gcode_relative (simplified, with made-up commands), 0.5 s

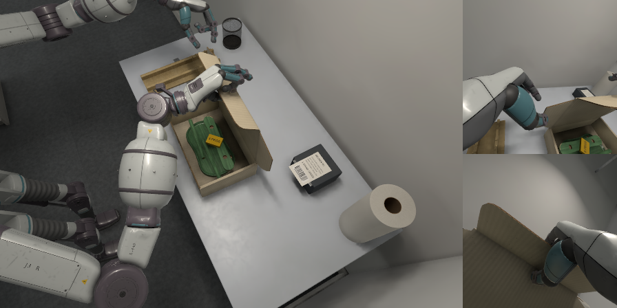R 826 -145 320, 82 -11 -56, 56 0 83, 36, tips 21 21 153, 21 99 155, 8 55 93. L 825 121 274, 0 -71 -71, -100 0 0, 23, tips 21 -28 154, 23 -88 155, 8 -54 93. Base. Camera 574 -627 992, 19 39 -90, 90 -43 0

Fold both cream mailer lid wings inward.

T1 G91 G1 X-14.7 Y0.3 Z-18.4 A0.1 B-20.2 C-0.1 S37.9
T1 M100 (thumb) 0.5 -3.0 0.1
T2 G91 G1 X0.0 Y0.0 Z0.0 A0.0 B0.0 C0.0 S22.3
